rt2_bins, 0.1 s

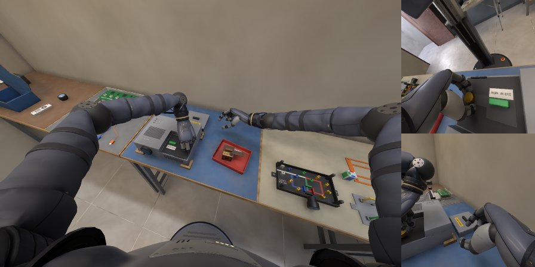R 619 -70 135, -7 71 -70, 83 43 36, 16, tips 15 25 125, 15 69 126, 7 43 74, -10 40 66, -21 39 60. L 499 113 80, 0 1 -100, 93 36 0, 27, tips 13 -26 124, 24 -67 125, 6 -68 125, -10 -43 56, -22 -42 51. Base. Head 4 50. Camera 127 6 631, 64 5 -77, 7 -100 0

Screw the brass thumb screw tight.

0 128 128 128 128 128 128 212 128 128 128 128 128 128 128 128 128 128 128 128 128 128 128 128 128 128 129 128 170 174 129 128 128 128 128 128 128 128 128 128 128 127 127 128 127 128 128 128 128 128
